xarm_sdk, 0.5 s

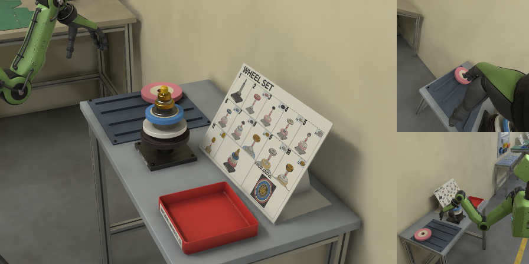R 579 -152 244, 0 1 -100, 100 0 0, 96, tips 15 -12 123, 21 106 124, 4 106 125, -13 107 122. Base. Camera -338 -1612 930, 61 62 -50, 72 -70 2
arm.set_servo_cartesian([579.4, -151.8, 244.1, -180.0, -0.3, 90.2])
arm.set_gripper_position(850)
arm.move_thumb(14.9, -12.0, 123.1)
arm.move_index(21.1, 105.6, 124.2)
arm.move_middle(4.0, 106.3, 125.3)
arm.move_ring(-12.5, 106.7, 121.6)
base.move(0.0, 0.0, 0.0)

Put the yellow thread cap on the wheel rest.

arm.set_servo_cartesian([579.5, -151.9, 197.1, -180.0, -0.3, 90.2])
base.move(0.3, 0.0, 0.0)
